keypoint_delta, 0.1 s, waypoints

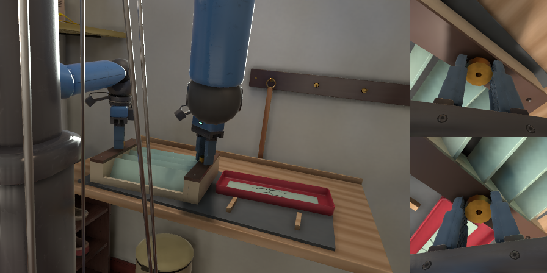R 25 294 856, 0 100 0, -58 0 82, 31. L -245 294 930, 0 100 0, -21 0 98, 31. Base. Camera 390, 2 26 97, 100 -9 0

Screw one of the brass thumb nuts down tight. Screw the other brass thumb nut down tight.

R502501502468501522530500478 L500502500520500468481500531 B500500500
